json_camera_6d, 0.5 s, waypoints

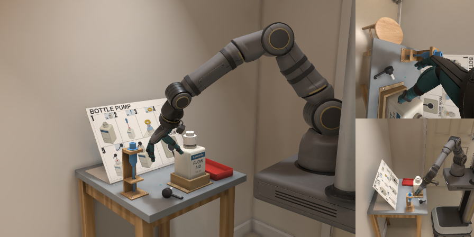R -36 118 1019, 34 80 50, -94 25 24, 81, tips 12 -9 104, 18 87 105, 3 89 105. Base. Camera 1263, 0 -98 -20
{"arm": {"position": [-0.036, 0.118, 1.019], "rotation": [-0.067, 0.545, -0.835, -0.939, 0.249, 0.238], "gripper": 0.081, "thumb": [0.012, -0.009, 0.104], "index": [0.018, 0.087, 0.105], "middle": [0.003, 0.089, 0.105]}, "base": [0.000, 0.000, 0.000]}

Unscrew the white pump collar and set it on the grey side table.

{"arm": {"position": [0.001, 0.051, 1.056], "rotation": [-0.632, 0.520, -0.575, -0.673, -0.002, 0.739], "gripper": 0.060, "thumb": [0.012, 0.003, 0.104], "index": [0.017, 0.077, 0.105], "middle": [0.003, 0.077, 0.105]}, "base": [0.000, 0.000, 0.000]}
